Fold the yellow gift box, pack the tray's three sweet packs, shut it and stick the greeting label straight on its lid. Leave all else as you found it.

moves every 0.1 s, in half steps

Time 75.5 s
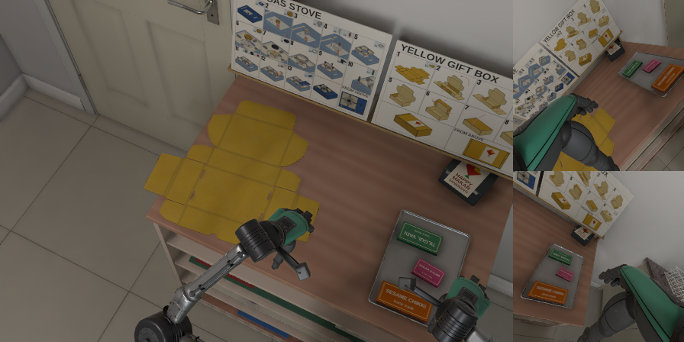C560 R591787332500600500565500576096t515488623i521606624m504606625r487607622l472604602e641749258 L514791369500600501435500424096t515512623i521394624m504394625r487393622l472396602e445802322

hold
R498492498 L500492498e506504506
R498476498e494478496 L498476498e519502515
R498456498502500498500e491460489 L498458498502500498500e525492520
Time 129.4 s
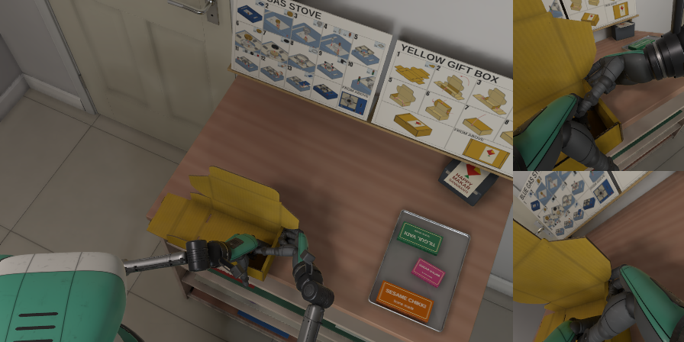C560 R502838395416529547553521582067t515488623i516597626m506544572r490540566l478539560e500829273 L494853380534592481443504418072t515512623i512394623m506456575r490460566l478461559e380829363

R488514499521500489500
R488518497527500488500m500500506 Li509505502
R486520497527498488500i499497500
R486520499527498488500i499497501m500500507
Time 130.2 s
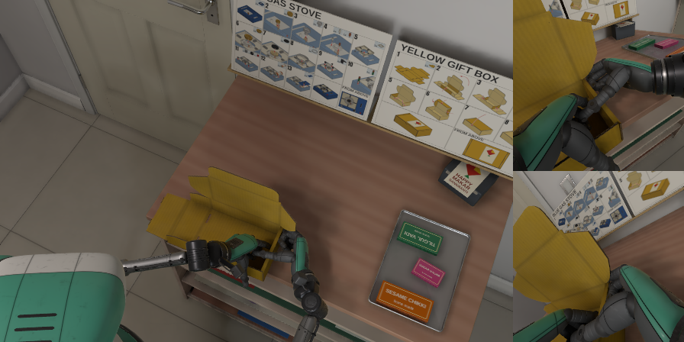C560 R503839394420527554554491584067t526488623i514597626m506542573r490540566l478539560e492834272 L493853380533592481443504418071t516512623i515395623m506456575r490460566l478461559e381829363

Rt485499499i502498500
Rt483500499 Lt500498501i509504502
Rt482499499m500502506 Lt499499501
Rt480498498
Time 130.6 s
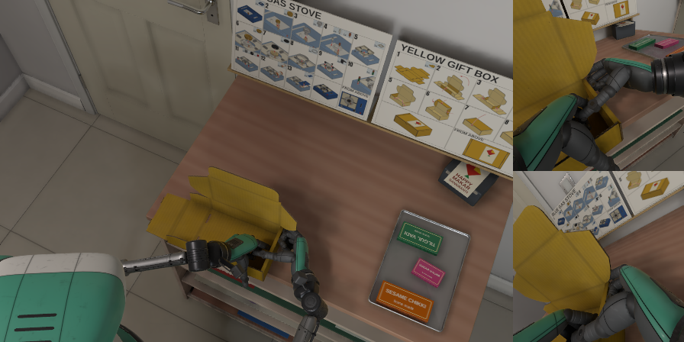C560 R502839394420527554554492584065t526489623i515596626m506543574r490540566l478539560e492834272 L493853380533592481443504418072t516512623i515395624m506456575r490460566l478461559e381829363

Rt478498498
Rt477499497
Rt475498497i501498501
Rt474499496 Lt499500500i509503501
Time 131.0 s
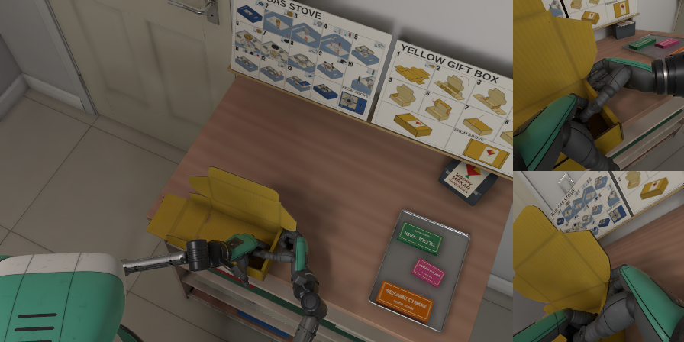C560 R502839394420527554554492584065t523489624i516596626m506543573r490540566l478539560e492833272 L493854380533592481443503418070t516511623i515396624m506456575r490460566l478461559e381829363

R482518505506500498500 L502498496498508498500i509502501
R463512509506504498500t474498495m500502507 L482498503498514498500
R449506512504506498500t477498495 L457498511500518498500e448498524
R459502511494504500500t481498496 L438494520t498499500i508504502e432496525
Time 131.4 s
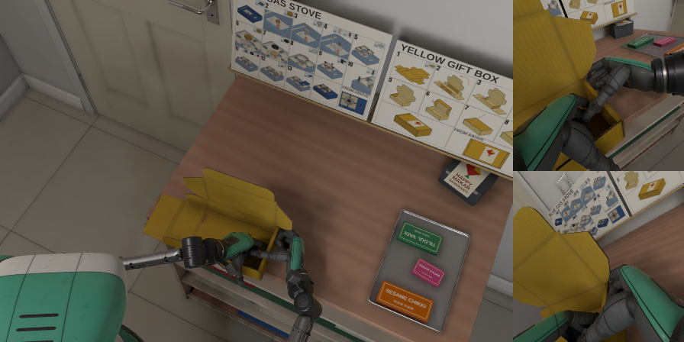C560 R499839395422527557558494582066t514489623i516596626m507543574r490540566l478539560e490834270 L489853381532593480440503420072t516512623i516394624m506456575r490460566l478461559e376829365

R483498507484502503500i499499500 L432486523498510498500i508505502
R506494500479500507500t488498497m499501505 L436468524i503503501
R516490497477500508500t494499498i499500500 L446450520500506500500i495497499
R520486497476500506500t499500500m499501503 L461434515502508500500t499499499i494496498
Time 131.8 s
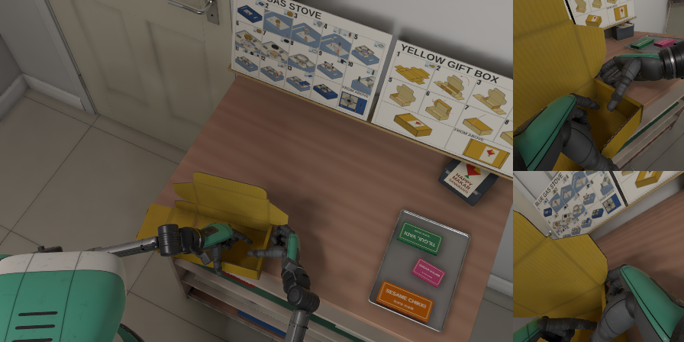C560 R498838396422532553558509581067t501488620i516595626m506545580r490540566l478539560e495832270 L477847385532592478437504423069t514511623i522398625m506456575r490460566l478461559e364828369

R524484498476498504500t508500502i500505499m500499496 L467428516504512504500t500501500i493497498
R535484490480490495500t512500503i500509498m500499494 L462428521506522506500t501501500
R545486481487482483500t511500502i500509498 L452436531509532509500
R552484476492476477500 L441450542511536511500t501500500
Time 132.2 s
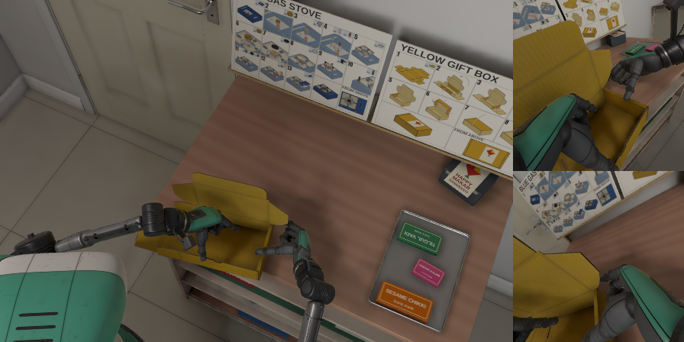C560 R505835393420542543554518582072t513487623i515604624m506544575r490540566l478539560e504827272 L469833390526594478427504432069t515512623i515399625m506456575r490460566l478461559e360822377

R554484476493474479500 L432466549511536511500
R554482476493472479500 L428476553509536511500
R554484478493474479500 L426480555509536511500
R554484478494474477500 L426482555511534511500
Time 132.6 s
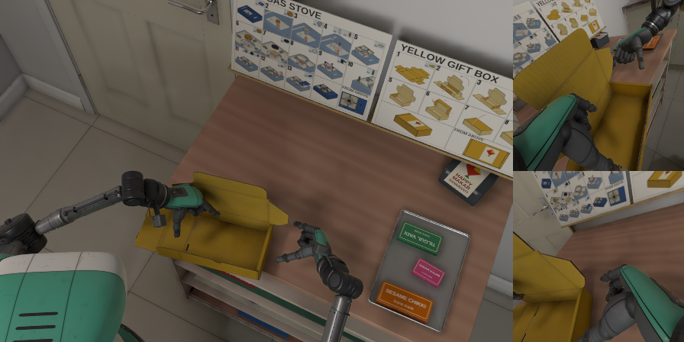C560 R516833388421555526540515590071t515488623i515604624m506544575r490540566l478539560e514820276 L454827401513597480412503453069t515512623i515399625m506456575r490460566l478461559e350814383

R546482475494474477500 L428482555511534511500
R519476463498472476500 L430482555511536511500
R491472453504472474500 L430480557511536511500
R473468450506470474500 L430480555511534511500
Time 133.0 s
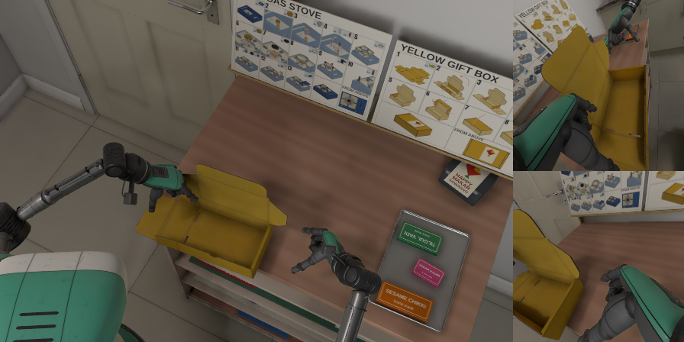C560 R521829380428569511525511596071t515488623i515604624m506544575r490540566l478539560e519814275 L439823413502599486403498476069t515512623i515399625m506456575r490460566l478461559e342806387

R467468454506470474500 L438480550509532509500
R460472465506470474500 L462488531506520506500
R453480481506470474500
R448488500506470476500
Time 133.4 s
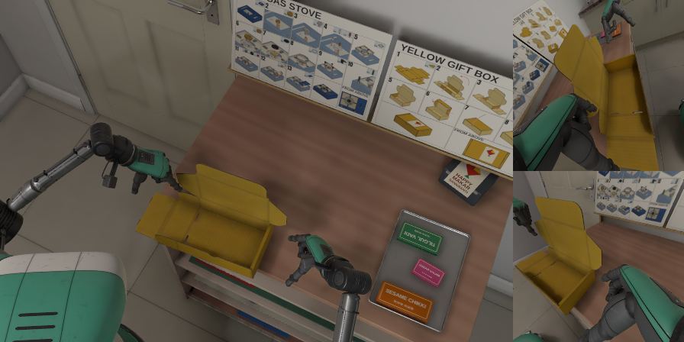C560 R513824372442581500505504600071t515488623i515604624m506544575r490540566l478539560e521811271 L430820420496599491401495490069t515512623i515399625m506456575r490460566l478461559e340802388

R447494518506470476500 L502502500500500500500
R446498530508470474500
R445502536508470474500 L500500500
R445502536506470474500
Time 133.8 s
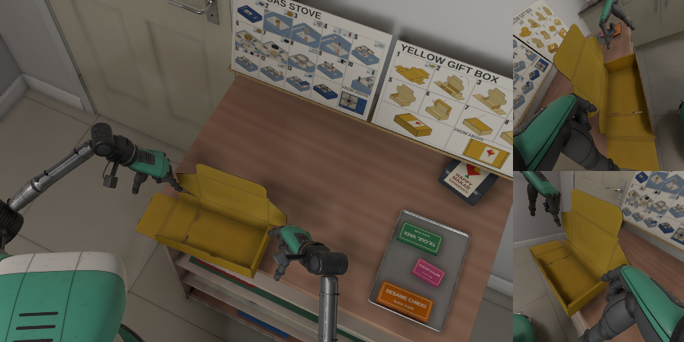C560 R503824377458590493484500599071t515488623i515604624m506544575r490540566l478539560e522811279 L430820420496599491401495490069t515512623i515399625m506456575r490460566l478461559e340802388

R447500536506470474500
R447500536506470474500
R447502538508470474500
R445504538508470474500
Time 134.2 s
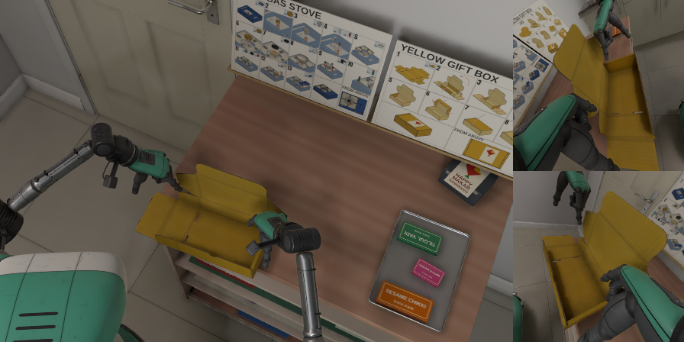C560 R493824385477597490464501593071t515488623i515604624m506544575r490540566l478539560e521811291 L430820420496599491401495490069t515512623i515399625m506456575r490460566l478461559e340802388

R447506538508472474500
R449518535505480480500
R456534527503486488500
R467552520502494494500
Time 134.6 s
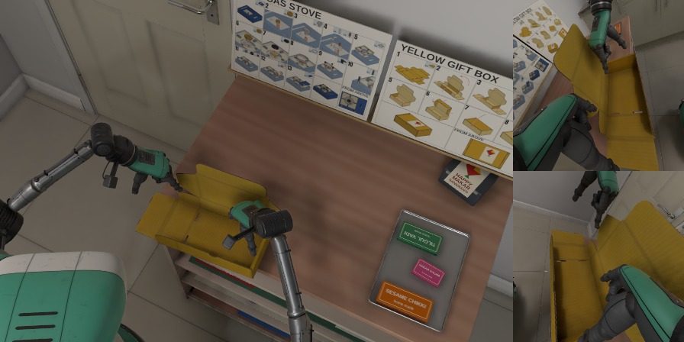C560 R483828392493599491450504586071t515488623i515604624m506544575r490540566l478539560e518811301 L430820420496599491401495490069t515512623i515399625m506456575r490460566l478461559e340802388

R481562513502498498500
R490568505
R496570504
R498570502
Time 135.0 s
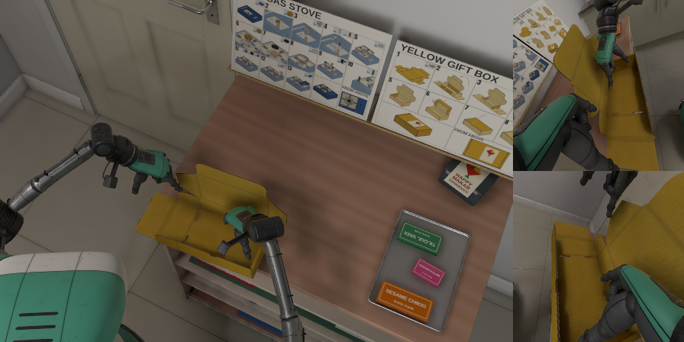C560 R480842394494599491449504586071t515488623i515604624m506544575r490540566l478539560e515815300 L430820420496599491401495490069t515512623i515399625m506456575r490460566l478461559e340802388

R498568502
R498558502
R500544500
R502524498
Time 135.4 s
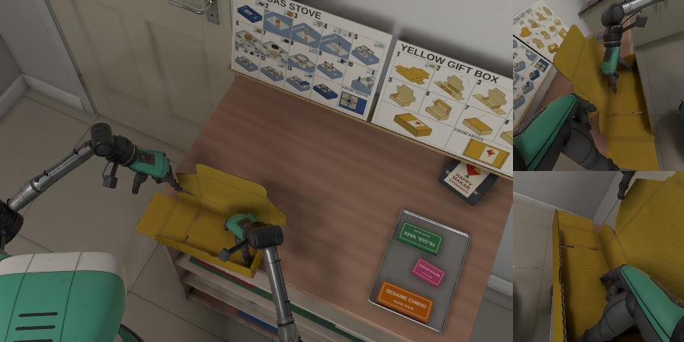C560 R480852395493600493449502586071t515488623i516603625m506544575r490540566l478539560e513818297 L430820419496600491401495490069t515512623i515399625m506456575r490460566l478461559e340802388

Ri499503499
R500520500
hold
Ri499502499
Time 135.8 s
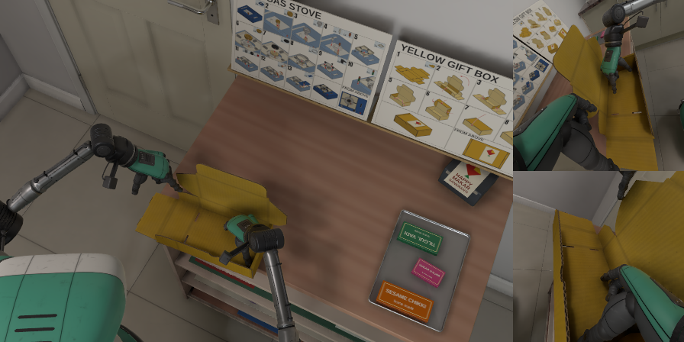C560 R480852394492600495449500586072t515487623i515605624m506544575r490540566l478539560e512818296 L430820419496600491401495490069t515512623i515399625m506456575r490460566l478461559e340802388

hold
L502502506
Ri499503499
L502502506
Rt501502500i499504498
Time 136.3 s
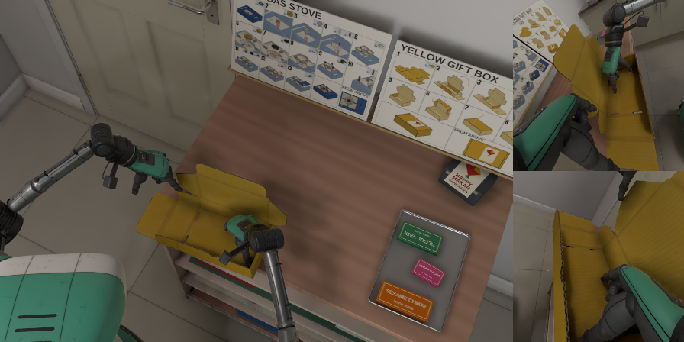C560 R480852394492600495449500586072t515487623i515605624m506544575r490540566l478539560e512818296 L430820419496600491401495490069t515512623i515399625m506456575r490460566l478461559e340802388

hold
hold
Ri499503499
hold
Rt500502501
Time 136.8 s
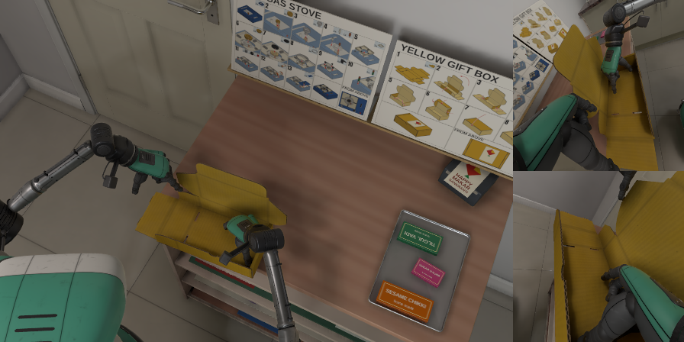C560 R480852394492600495449500586072t515488622i515607623m506544575r490540566l478539560e513818296 L430820419496600491401495490070t515512623i515399625m506456575r490460566l478461559e340802388

Rt501503501
Rt501504501
Ri500501499 L502502506
L512500533
L522498564
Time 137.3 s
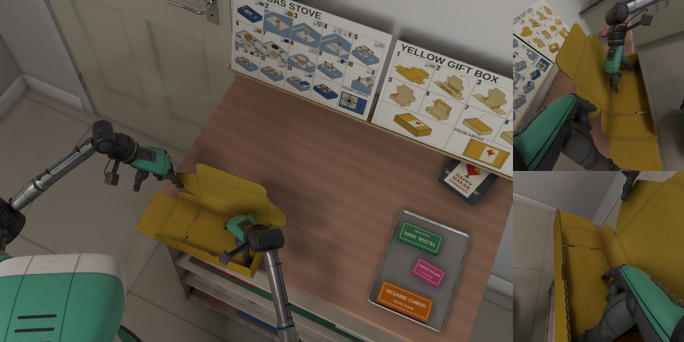C560 R480852394493600495449501586071t515489623i515608622m506544575r490540566l478539560e513818297 L431820423496600491401495490070t515512623i515398625m506456575r490460566l478461559e342802389

Ri499499500 L528498584
Ri499498501 L528498584
Ri500495502 L520498558i500495498
Rt499502500i501492503 L506500526i499493497
